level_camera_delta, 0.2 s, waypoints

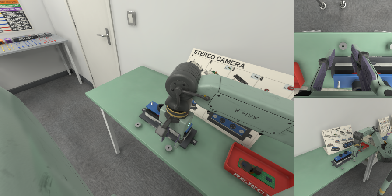R 85 397 241, 0 100 0, -74 0 67, 42. Base. Camera 476, 0 64 76, 100 0 0

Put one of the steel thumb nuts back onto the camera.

R500504500500501500500 B500500500
